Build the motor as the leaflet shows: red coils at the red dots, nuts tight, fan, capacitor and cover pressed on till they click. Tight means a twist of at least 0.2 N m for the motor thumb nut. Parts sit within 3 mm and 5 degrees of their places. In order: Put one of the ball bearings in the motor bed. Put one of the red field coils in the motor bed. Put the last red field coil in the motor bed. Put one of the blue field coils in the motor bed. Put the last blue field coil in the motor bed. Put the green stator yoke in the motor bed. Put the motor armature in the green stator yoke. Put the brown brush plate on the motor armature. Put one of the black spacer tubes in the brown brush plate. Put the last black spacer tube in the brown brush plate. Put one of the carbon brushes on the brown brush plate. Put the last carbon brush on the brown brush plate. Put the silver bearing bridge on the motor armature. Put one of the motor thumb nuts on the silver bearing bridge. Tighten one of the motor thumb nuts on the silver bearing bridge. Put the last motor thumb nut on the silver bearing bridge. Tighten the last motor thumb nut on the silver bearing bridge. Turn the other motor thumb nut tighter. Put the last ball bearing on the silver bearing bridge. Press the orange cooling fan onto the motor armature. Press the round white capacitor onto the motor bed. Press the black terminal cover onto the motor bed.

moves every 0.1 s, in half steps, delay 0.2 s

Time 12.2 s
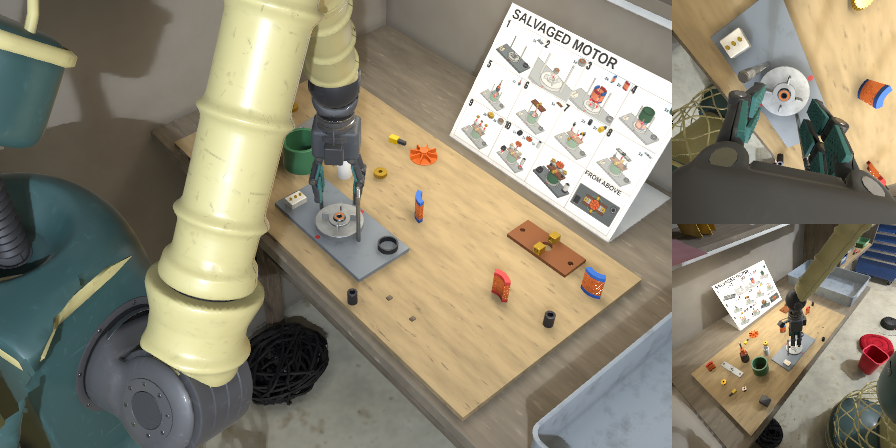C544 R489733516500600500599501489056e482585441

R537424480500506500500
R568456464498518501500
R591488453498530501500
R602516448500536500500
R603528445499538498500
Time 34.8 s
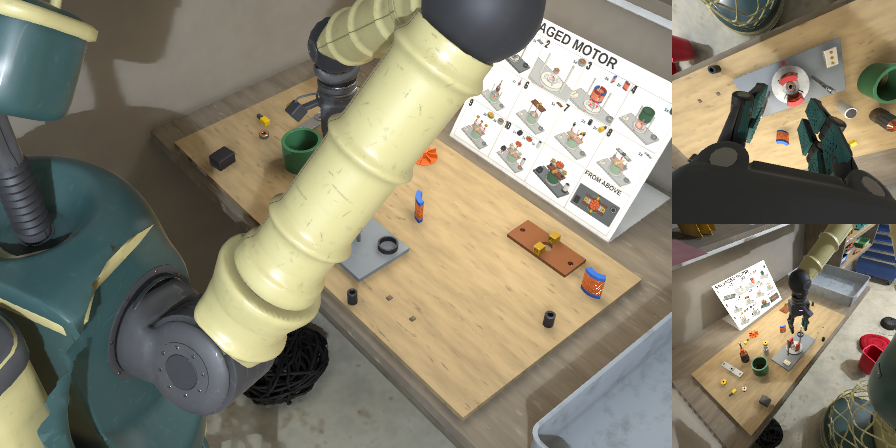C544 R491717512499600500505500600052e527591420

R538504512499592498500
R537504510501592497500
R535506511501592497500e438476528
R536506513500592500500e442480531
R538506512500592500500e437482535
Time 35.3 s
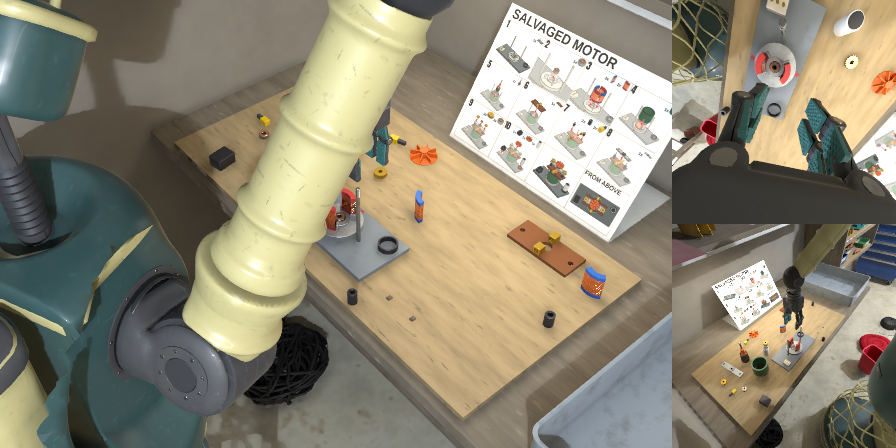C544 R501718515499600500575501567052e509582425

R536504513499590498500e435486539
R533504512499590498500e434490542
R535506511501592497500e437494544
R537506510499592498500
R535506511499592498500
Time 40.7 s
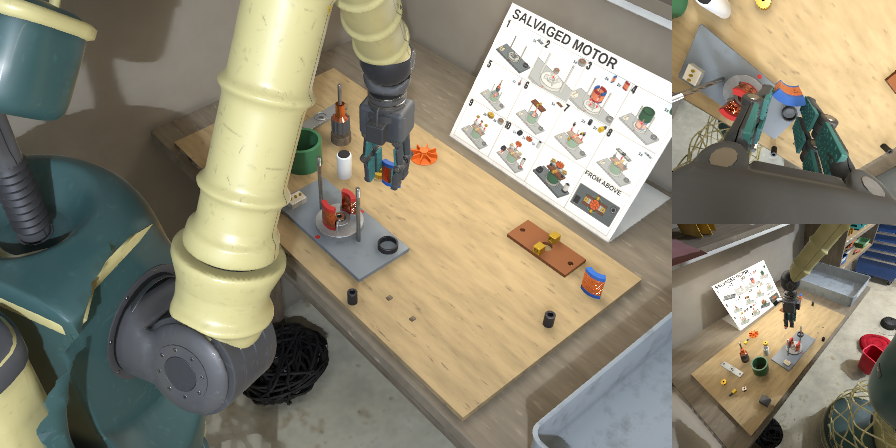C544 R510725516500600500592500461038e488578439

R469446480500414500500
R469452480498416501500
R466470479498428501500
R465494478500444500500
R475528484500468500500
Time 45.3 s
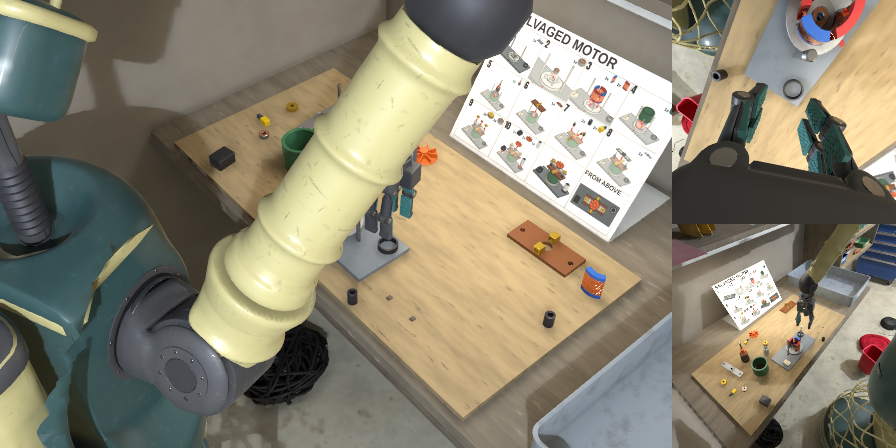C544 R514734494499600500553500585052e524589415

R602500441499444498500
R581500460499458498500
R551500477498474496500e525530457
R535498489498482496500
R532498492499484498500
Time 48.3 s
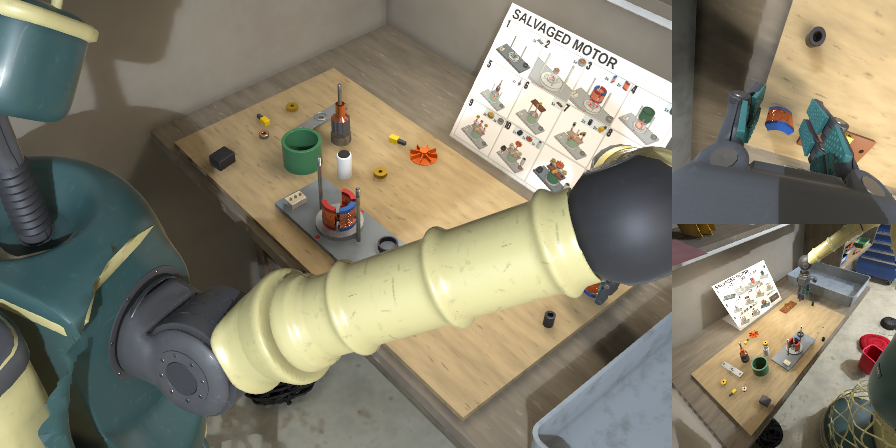C544 R594749470500600500431500572056e559623377

hold
R500498500500500500460
R500498500500500500460
R497498499500500500460
R497498499500500500461
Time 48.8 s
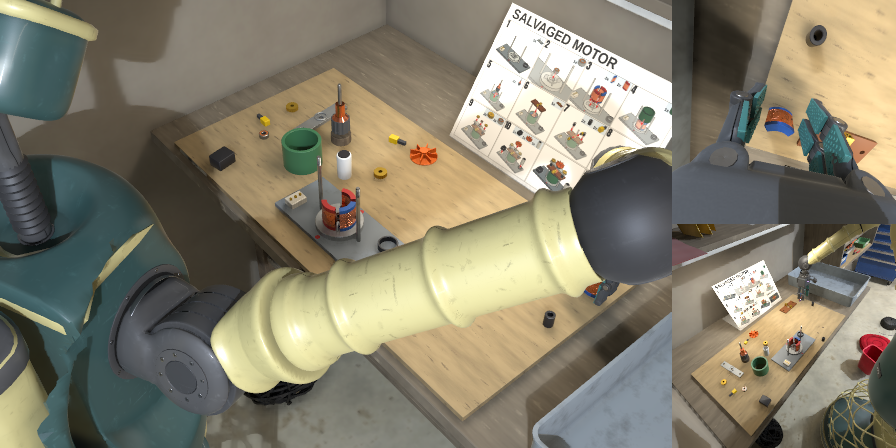C544 R595749470500600500431500572046e559624377

hold
hold
R489480506500506500500
R472462515500512500500
R437456531499524498500
R403460544499538498500
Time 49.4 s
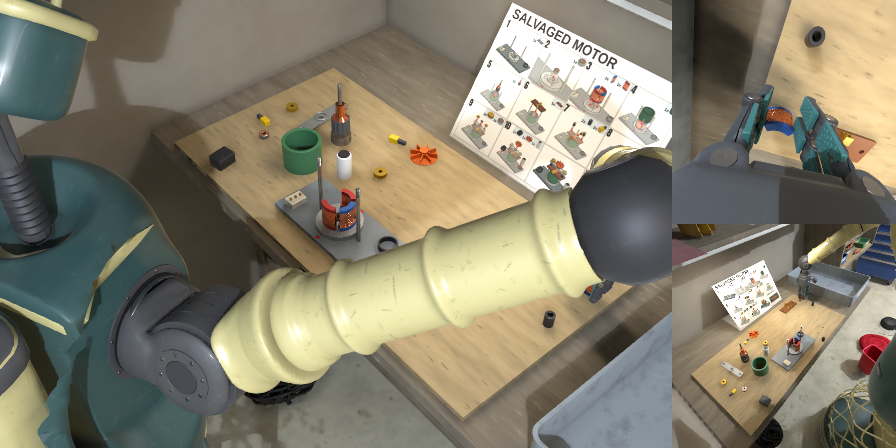C544 R594749470500600500431500573038e559623377

R387462555500546500500e449432563
R383462557500550500500e448438564
R383462557500550500500e441438568
R386464554501550502500e433438570
R389468552502550504500
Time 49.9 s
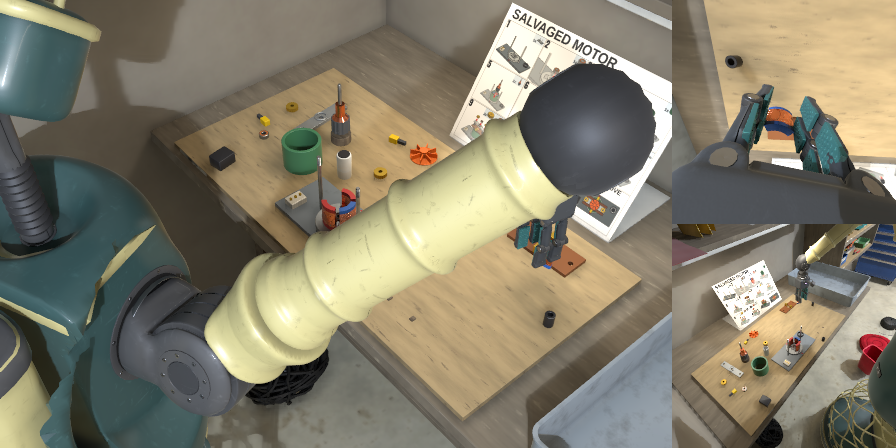C544 R570737482501600499462501592038e546605391

R388466554501550502500
R385464556501548502500
R383464557500548500500
R386464554500550500500
R387464555503550501500
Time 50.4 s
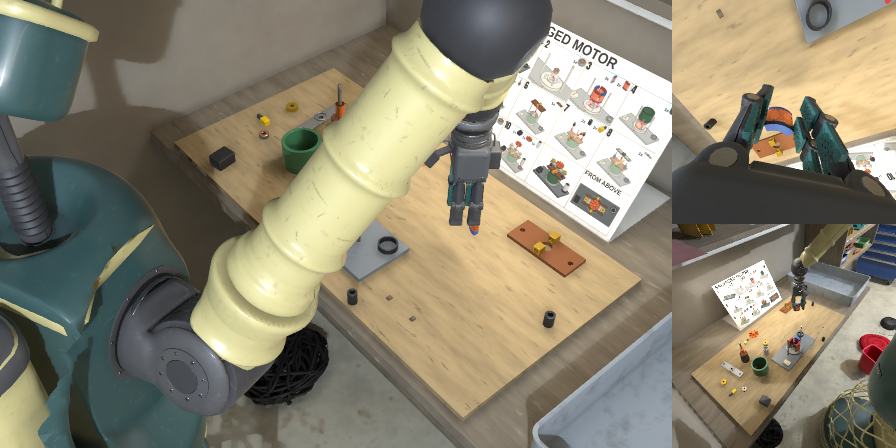C544 R540728497500600499507501600038e525588411

R385464556503550501500
R385464556501550502500
R387464555501550502500
R389468556501548502500
R394482552501544502500
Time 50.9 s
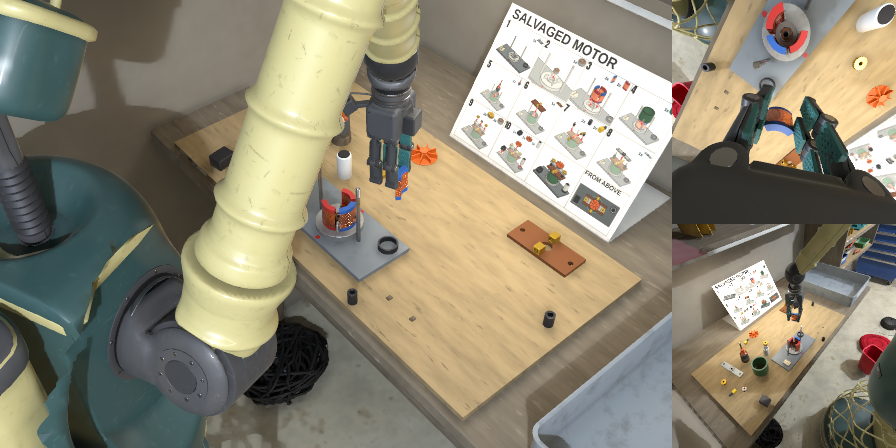C544 R509719512500600499551500586038e496577428

R407502547501538502500
R435532532501524502500
R465556519
R486570507
R496570502
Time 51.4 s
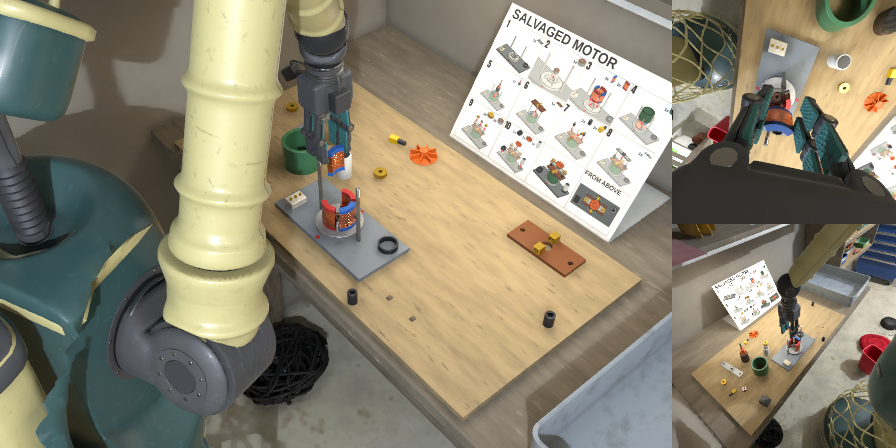C544 R484718524500600499578500562038e473575441

R500562500e502522546
R499548498
R499526498
R500508500
hold
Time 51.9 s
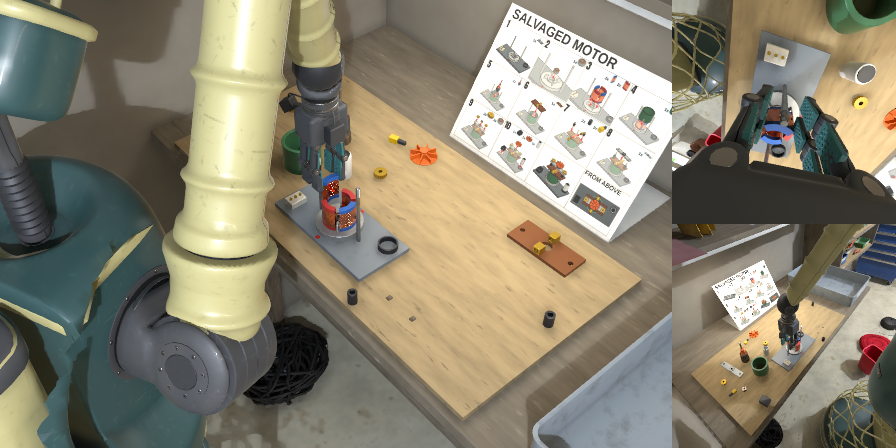C544 R482735525499600499579501562038e474581454

hold
R499506498
R498514496
R499516498
R500512500
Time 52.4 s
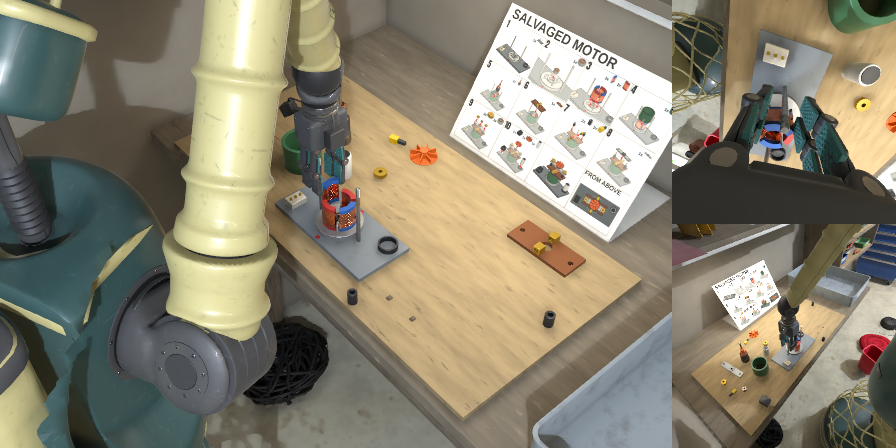C544 R482736525499600500579501562038e474582456

R500508500
R500508500
R500510500
R500512500
R499512498
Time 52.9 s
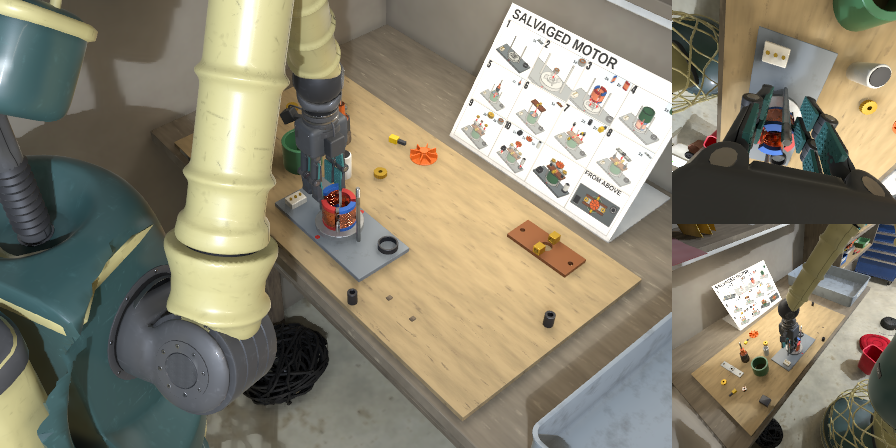C544 R482740525499600500579501562038e474583458

R499510498
R500506500
hold
hold
R500504500500500500514
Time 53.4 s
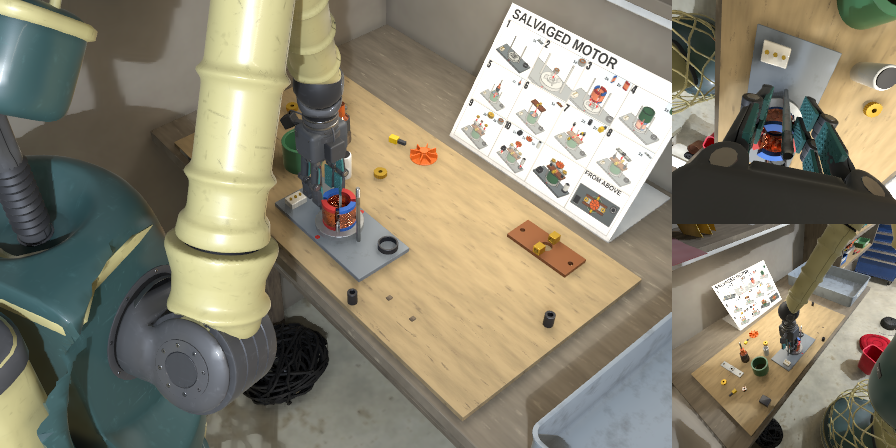C544 R482743525499600500579501562038e474584460

hold
hold
hold
hold
hold
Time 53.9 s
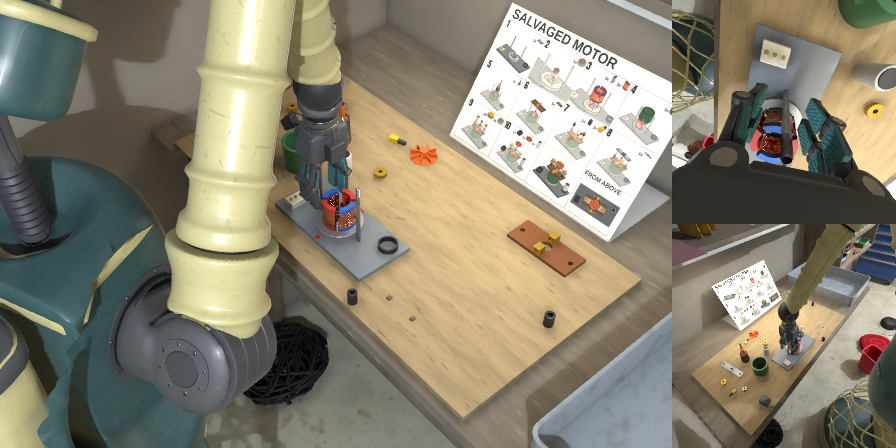C544 R482743525499600499579501562052e475585461

hold
R498482501500500500540
R495466503500500500540
R477458517502500499540
R455462535500500500534
R430474560
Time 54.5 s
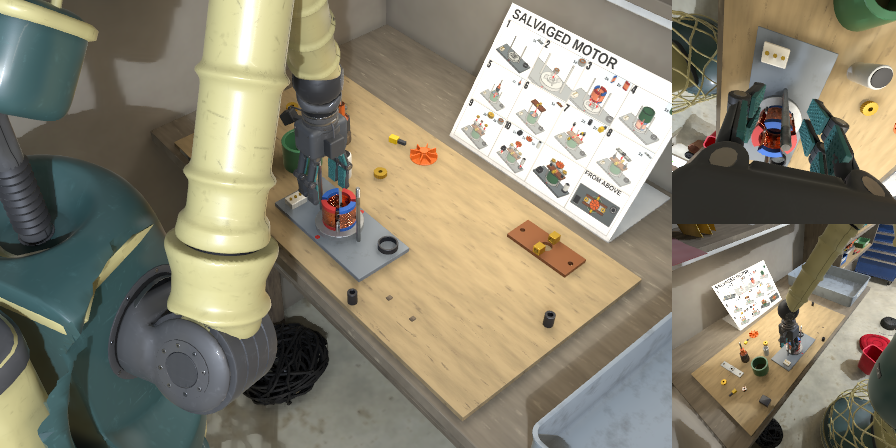C544 R482740525499600500579501562066e474583458

R419490579
R435498600
R462500613
R496500617
R518502611502498499500e506544562
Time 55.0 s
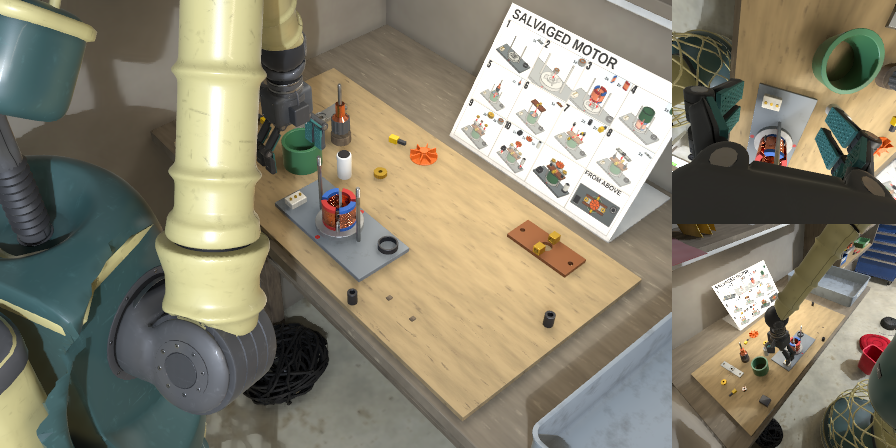C544 R466734542500600499579500562100e463585465

R522508584e506538549
R514516552e507530535
R508512523e505516518
Re502504504
hold
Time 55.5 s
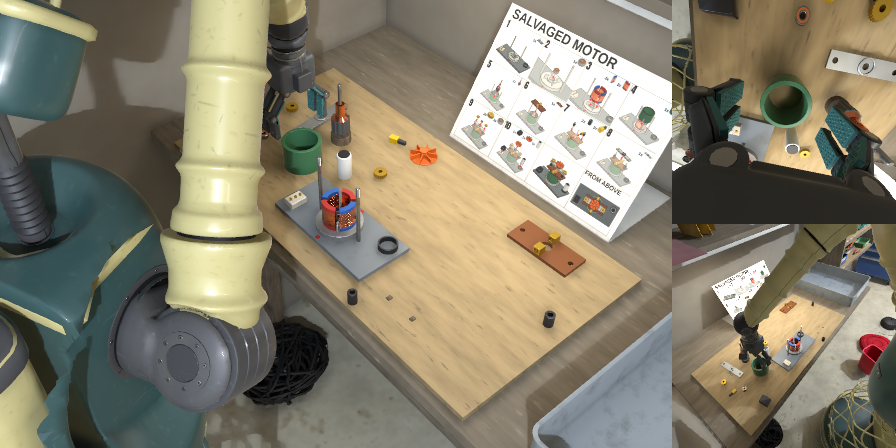C544 R468735567500600499578501562100e464596480

hold
hold
hold
R502500499
hold
hold
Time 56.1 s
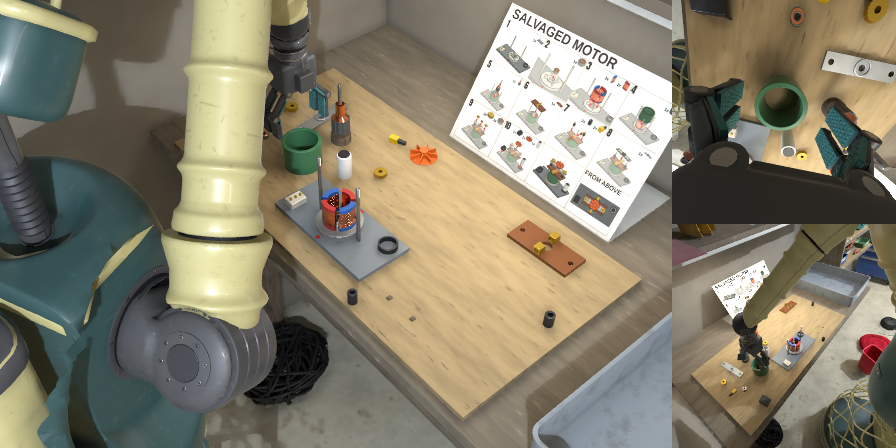C544 R468736568500600500578500562100e464597480

hold
R504514491
R508526485
R508532485501500502500
R505532493
R500534496
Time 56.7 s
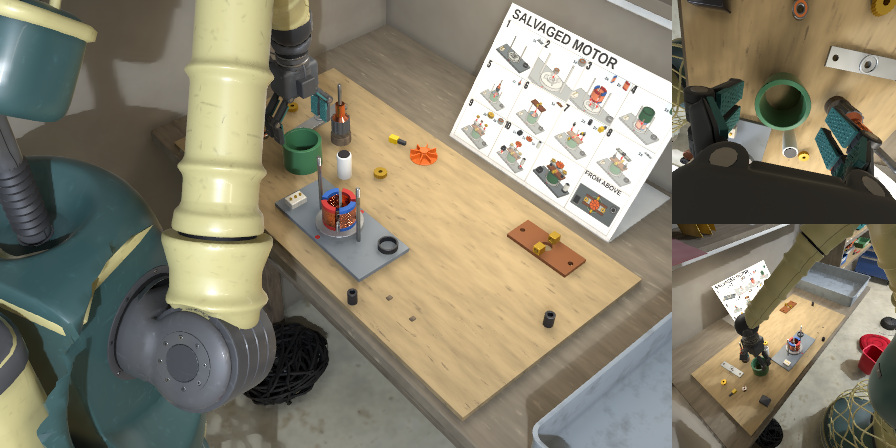C544 R469739566500600500578500562100e465597481

R497534499
R498532501
R500526500
R500516500
R499504498
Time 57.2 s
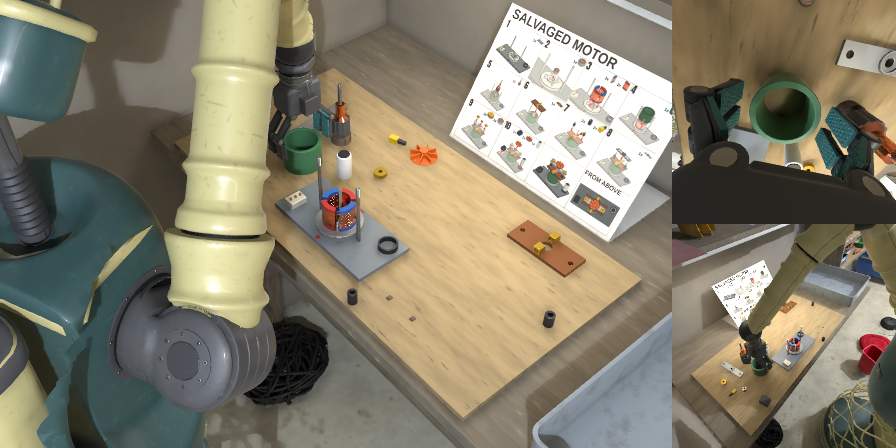C544 R470748565500600500578500562100e467601485

hold
hold
R500500500500500500460
R500500500500500500460
R500500500500500500460
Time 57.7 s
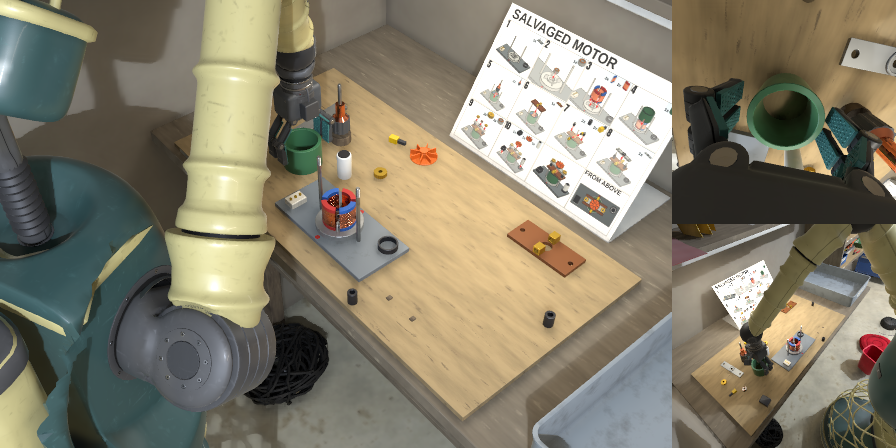C544 R470750565500600500578500562100e467602486

R499500498500500500460
R500500500500500500490
R500500500500500500490
R500500500500500500490
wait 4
R500476500
R500450500
R500420500
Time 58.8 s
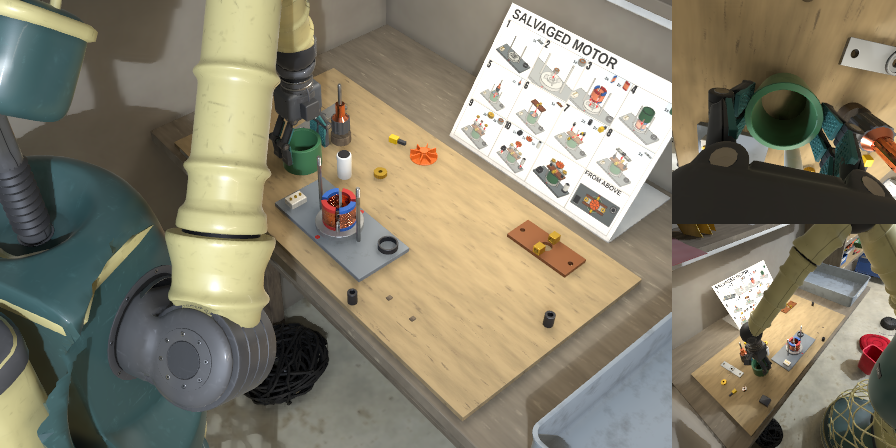C544 R470750565500600500578500562079e467602486

R500400496
R507396483e493448440
R514402467
R524412442
R534420419
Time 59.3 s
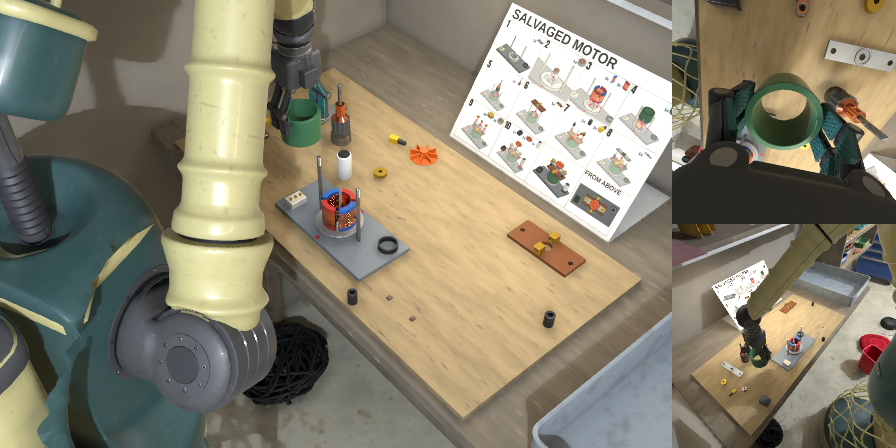C544 R471728562500600500578500562079e466592474

R541434402
R543446393
R543454389
R544456391
R542474399
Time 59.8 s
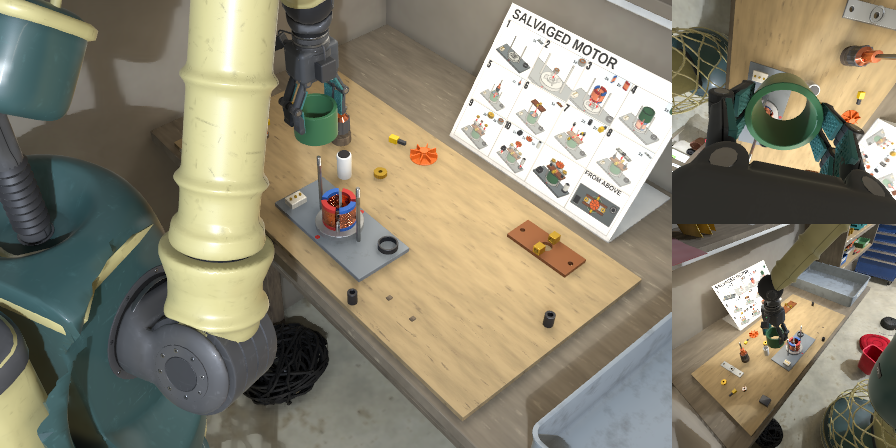C544 R479712541499600501578500563079e470578449

R534498414
R522530443
R511552469
R504564486
R500564496
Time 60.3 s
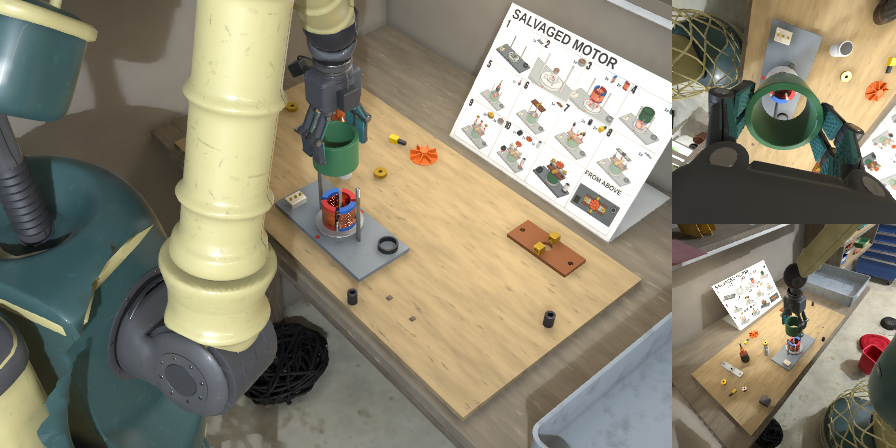C544 R489712517499600501578500562079e476572430

R499554498e497520549
R499542498e495516539
R499520498e500510521
R499502498e501502506
hold
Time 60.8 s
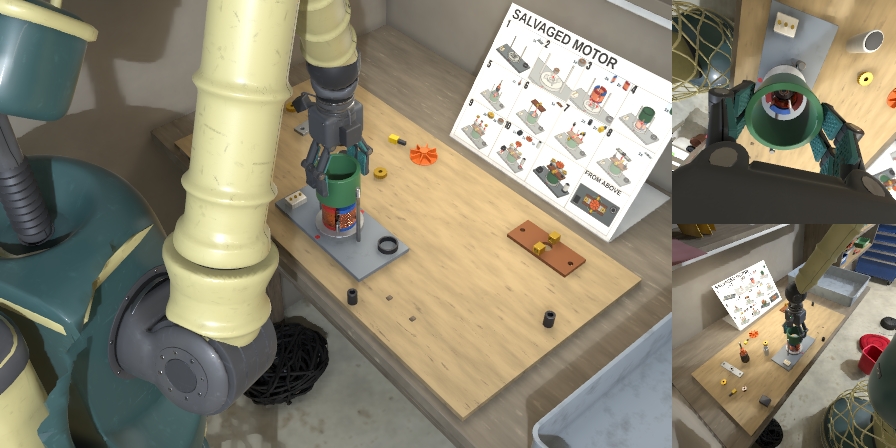C544 R489728516499600500578501563079e477576441

hold
R498496501
hold
R500500500
R500506500
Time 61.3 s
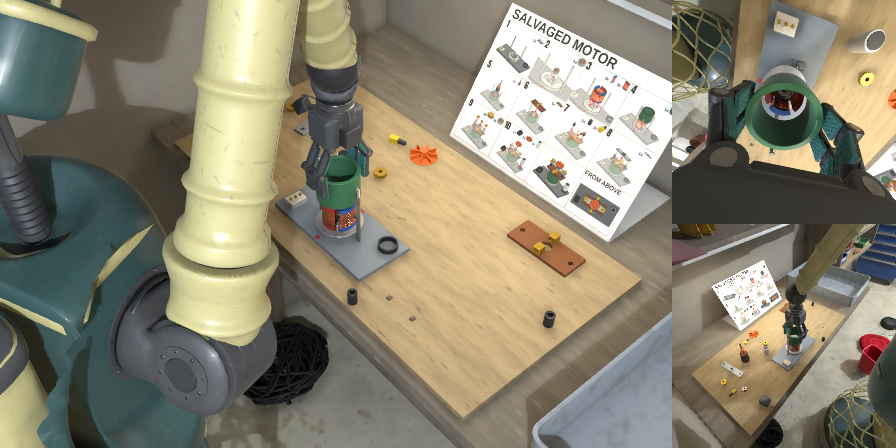C544 R489728516500600500578500562079e477576442

R500510500
R500508500
R497506499
R497506499
hold
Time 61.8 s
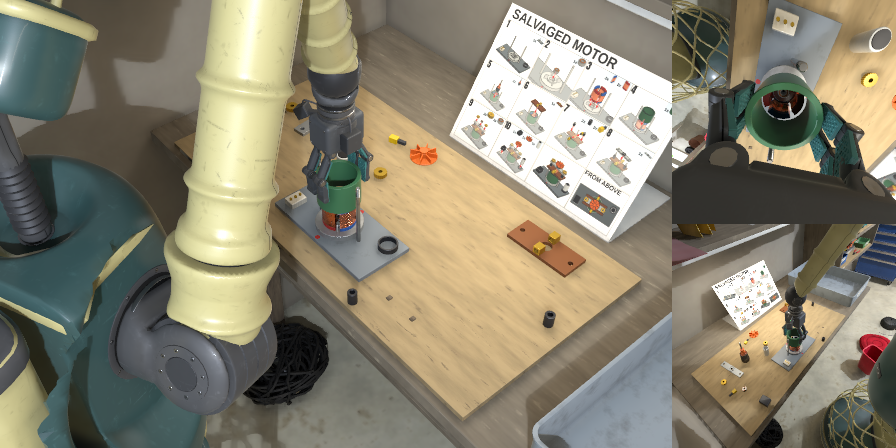C544 R490731516500600500578500562079e478577445

R499498498
R499496498
hold
hold
hold
hold
